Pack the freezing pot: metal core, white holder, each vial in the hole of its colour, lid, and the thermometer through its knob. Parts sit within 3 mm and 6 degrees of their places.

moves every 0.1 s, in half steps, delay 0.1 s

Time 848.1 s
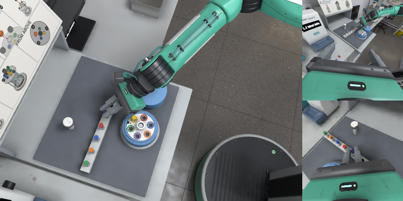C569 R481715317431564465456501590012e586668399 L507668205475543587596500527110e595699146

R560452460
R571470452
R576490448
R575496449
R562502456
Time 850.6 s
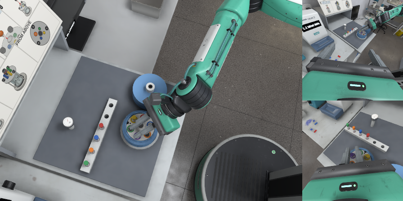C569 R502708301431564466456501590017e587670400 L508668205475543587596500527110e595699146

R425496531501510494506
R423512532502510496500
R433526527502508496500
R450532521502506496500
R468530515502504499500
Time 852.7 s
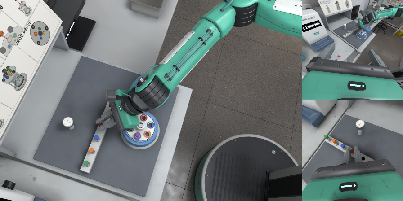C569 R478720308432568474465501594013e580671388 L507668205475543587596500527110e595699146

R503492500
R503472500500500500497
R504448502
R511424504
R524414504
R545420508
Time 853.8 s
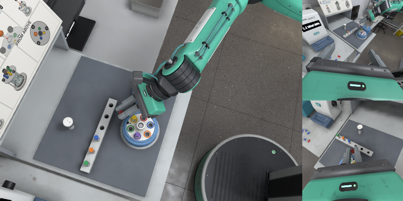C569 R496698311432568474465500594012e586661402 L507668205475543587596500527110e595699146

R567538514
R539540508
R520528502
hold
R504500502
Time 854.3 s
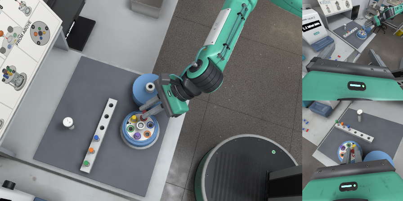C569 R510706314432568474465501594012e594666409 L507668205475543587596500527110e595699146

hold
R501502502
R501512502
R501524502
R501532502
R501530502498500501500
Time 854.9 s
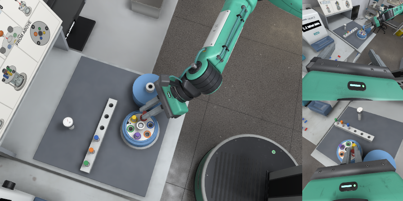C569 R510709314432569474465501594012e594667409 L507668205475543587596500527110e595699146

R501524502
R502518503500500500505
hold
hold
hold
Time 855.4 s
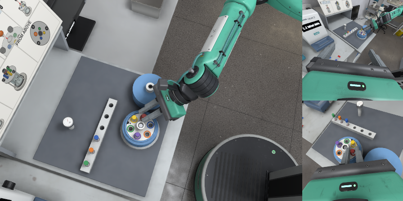C569 R510715314432568474465501594017e595671408 L507668205475543587596500527110e595699146

R503496500
R503480500
R497464500498502501500
R470458488498506504500
R441464473498508504508
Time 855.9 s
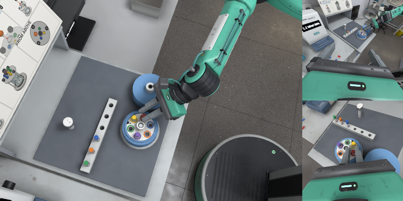C569 R510712314432568474466501594017e594669408 L507668205475543587596500527110e595699146

R418478460499510506500
R408492457499514506504
R406510457498514507500
R411522460498514507500
R433532469498510507500
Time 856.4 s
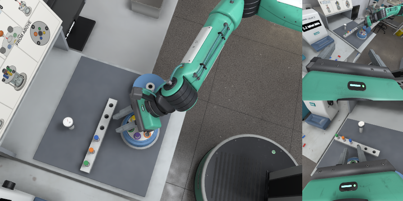C569 R489708304426565481475501597030e581669392 L507668205475543587596500527110e595699146

R456532479499506506500
R478522492
hold
hold
hold
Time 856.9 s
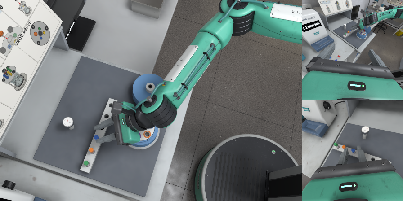C569 R477715299424563484480501598030e577673381 L507668205475543587596500527110e595699146

R494508499
R486520498
R486526498
R492524499
R498514501
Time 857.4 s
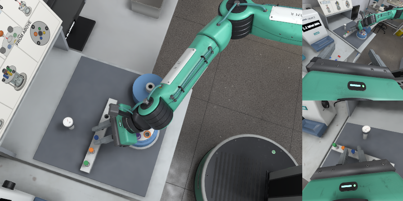C569 R475718299424563484480501598030e576674379 L507668205475543587596500527110e595699146

hold
hold
R503498500500502500480
R503498500
hold
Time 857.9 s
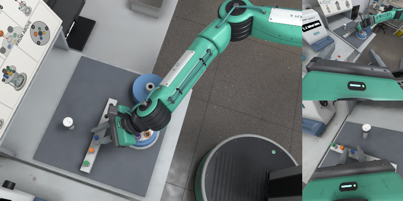C569 R474720299424563484481501598017e576675378 L507668205475543587596500527110e595699146

hold
R502494503
R504474502498500501497
R503448500
R503424500
R510412503
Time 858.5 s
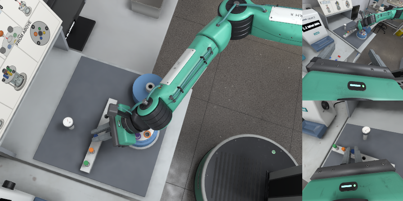C569 R474715298423562484481501598012e576673379 L507668205475543587596500527110e595699146

R536426510
R565450518
R587476524
R597490526
R601500525
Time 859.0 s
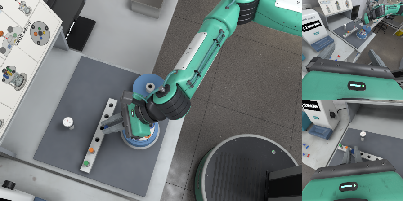C569 R486700301423562484481501598012e578666388 L507668205476543587596500527110e595699146

R601502525
R600506524
R594514523
R566528517
R536538510
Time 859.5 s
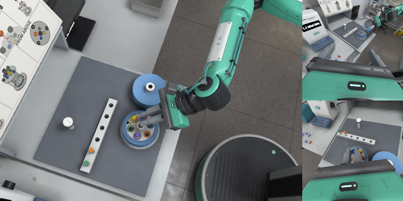C569 R511701307423562484481501598012e588669402 L507668205475543587596500527110e595699146

R514528505
R506510501
hold
hold
R502512503502498499500
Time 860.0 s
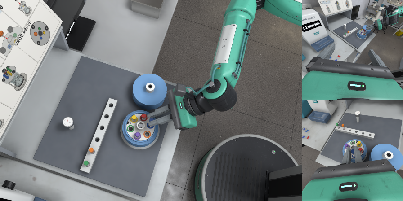C569 R515706309423562484481501598012e591672404 L507668205475543587596500527110e595699146

R502526503
R502534503502498499500
R501530502
R501524502
R503518500500500500505
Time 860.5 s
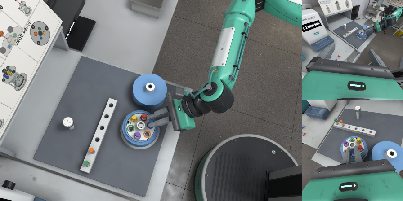C569 R515712309424563484480500598012e592674403 L507668205475543587596500527110e595699146

hold
hold
hold
R504496502
R504480502
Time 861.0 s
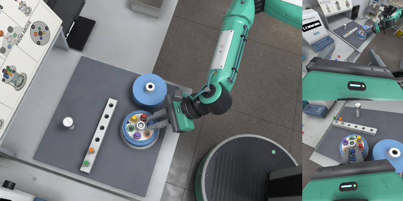C569 R515715309424563484480500598017e592676403 L507668205475543587596500527110e595699146

R497464500
R472458487498502501500
R445464472498504501505
R422478462500506500500
R412492459501508502505
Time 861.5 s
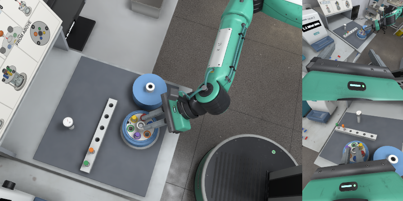C569 R509708306424563485481501598023e587672399 L508668205475543587596500527110e595699146

R410498456500508503500
R411502458500508503500
R412514459500506503500
R418526463500506503500
R435532469
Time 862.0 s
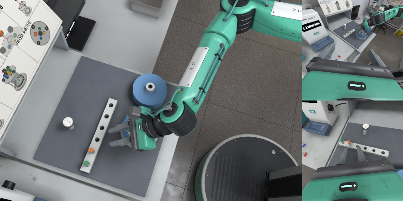C569 R485708294422562490488500599028e576671380 L507668205475543587596500527110e595699146

R456530479
R480518490498502501500
hold
hold
R502498503
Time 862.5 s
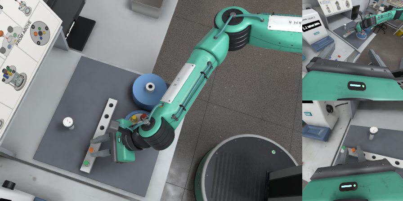C569 R475715289422562492490501600028e572674369 L507668205475543587596500527110e595699146

R500500503
R494510502
R486518501
R486524501
R491524502
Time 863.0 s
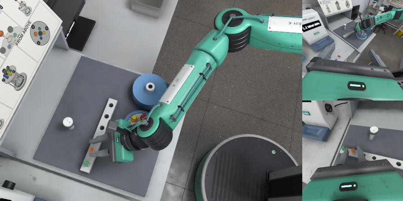C569 R473717289422562492490501600028e572674368 L507668205475543587596500527110e595699146

R497516502
hold
hold
R504496502500500500482
hold
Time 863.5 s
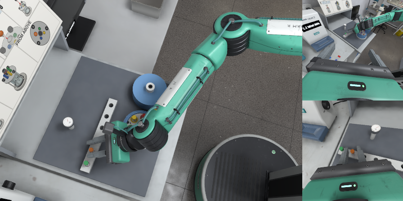C569 R471720289422562492490501600028e572676366 L507668205475543587596500527110e595699146

hold
hold
R503494500
R503474500
R504448502
R511426504
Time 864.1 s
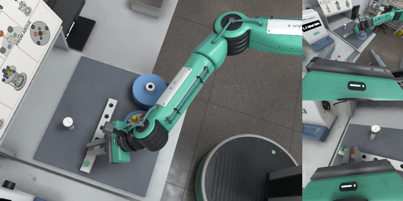C569 R471719289422562492490501600012e572675366 L507668205475543587596500527110e595699146

R525416509
R545420513
R565434518
R582464524
R592486530
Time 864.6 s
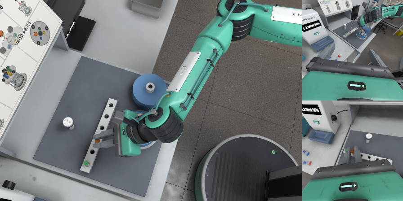C569 R480700291422562492490501600012e572667375 L507668205475543587596500527110e595699146

R597500531
R596502529
R592514527
R585528525
R563540519
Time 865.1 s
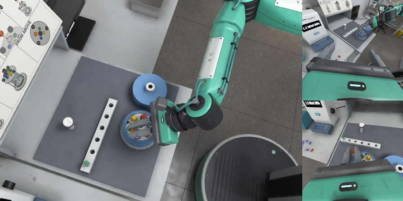C569 R503699299422561492490501600012e580668390 L507668205475543587596500527110e595699146

R540540512
R519526505
hold
R504500502
hold
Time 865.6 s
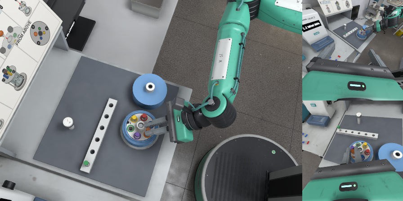C569 R513706301422562492490500600012e584673394 L507668205475543587596500527110e595699146

R502500503
R501512502500502500500
R501526502
R503532500
R502530503
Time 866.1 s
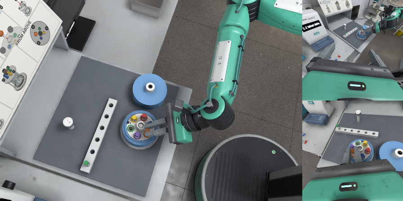C569 R513710302422562493491500600012e584675394 L507668205475543587596500527110e595699146

R502524503
R504518502500500500505
R503508500
hold
hold
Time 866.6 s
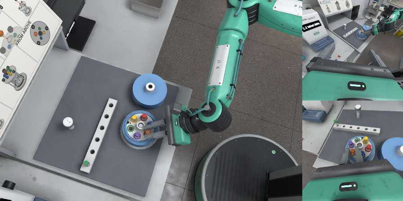C569 R513715302422562493491500600017e585678393 L507668205475543587596500527110e595699146

R504494502
R504480502
R497464500
R471458485500502500500
R444464470502504499505
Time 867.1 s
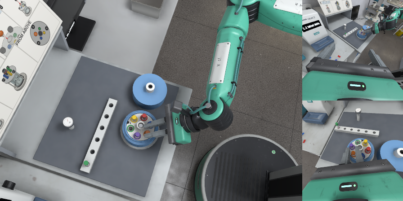C569 R512710301422562493491500600017e585676394 L507668205475543587596500527110e595699146

R422478459502506499500
R412492455499506498509
R407498453499508498500
R409502455500508500500
R413514454500506500500
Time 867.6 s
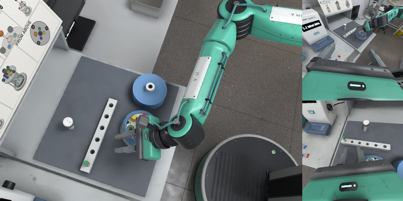C569 R490707290423564498497500600027e575672377 L507668205475543587596500527110e595699146

R418526457500506500500
R433530466
R453530476498504501500
R477518490
hold
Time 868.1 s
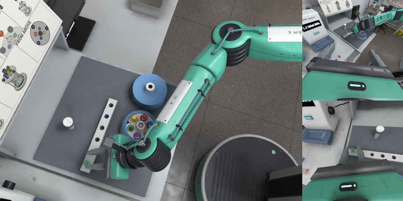C569 R472714280423564501502500600027e569672356 L507668205475543587596500527110e595699146

R502498503
hold
R501500502
R493510501500498500500
R487520500
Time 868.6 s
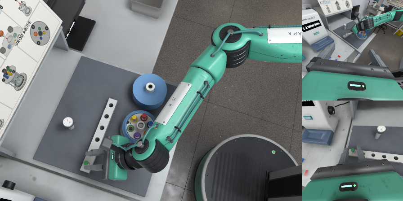C569 R471715280423564501502500600027e569673354 L507668205475543587596500527110e595699146

R487526500
R492522499
R496514501
hold
R504498502
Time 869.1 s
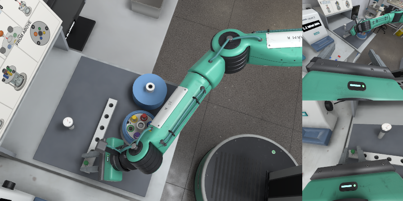C569 R468721280423564500501500600027e569675351 L507668205475543587596500527110e595699146

R504496502500500500482
hold
hold
hold
R504494502
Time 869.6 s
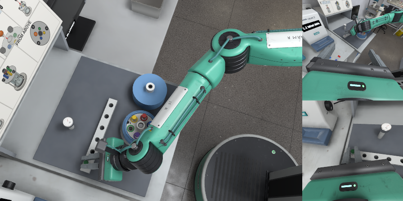C569 R468720280423564500501500600012e569675351 L507668205475543587596500527110e595699146

R504474502
R505450503
R521438517
R540438532
R558452548
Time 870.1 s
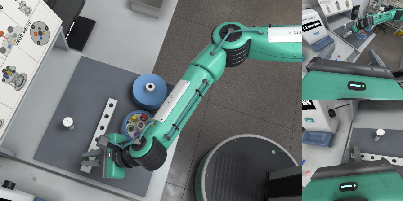C569 R471711282423564501501500600012e569672355 L507668205475543587596500527110e595699146

R568468558
R574486562
R576496562
R576500562
R574502559
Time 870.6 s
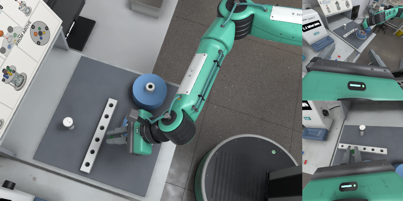C569 R488705297423564500501500600012e574671376 L507668205475543587596500527110e595699146

R562506550
R547506537
R526504520
hold
hold
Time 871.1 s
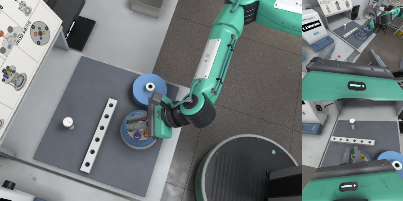C569 R500706306423564500501500600012e581672390 L508668205475543587596500527110e595699146

hold
R502498503
hold
R502498503
R502498503
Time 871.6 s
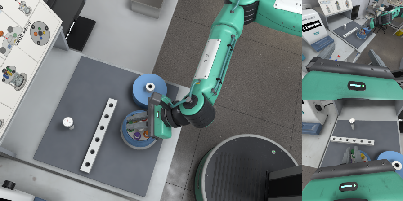C569 R500706306423564500501500600012e581672390 L507668205475543587596500527110e595699146

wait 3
R501510502
R501524502
R503532500
R504528502
R504524502
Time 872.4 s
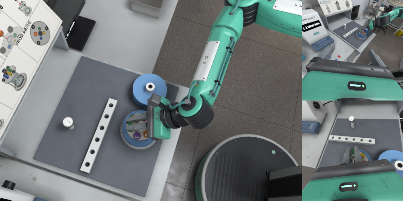C569 R500712306423564501501500600012e582675390 L507668205475543587596500527110e595699146

R503516500498500501505
R503508500
R501502502500500500500
R502498503
R504494502
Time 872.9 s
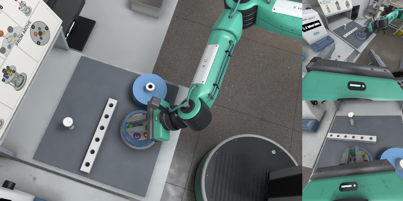C569 R500715306423564500501501600017e583677390 L507668205475543587596500527110e595699146

R504480502
R505464506500500500504
R517458532499494498500
R532464561500488497518
R546478586499486496500
